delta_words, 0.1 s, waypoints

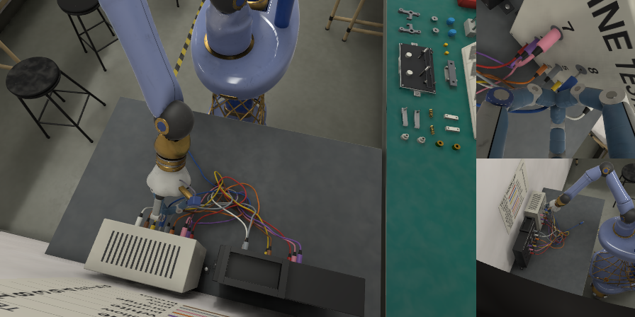R -156 643 133, -19 84 -52, -96 -28 -10, 0, tips 0 -7 133, 6 4 131, -7 7 134. Base. Camera 809, 2 92 39, 100 -2 0

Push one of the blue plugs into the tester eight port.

R right 1 away 2 open 1t500511492i490494492m514489487 B500500500
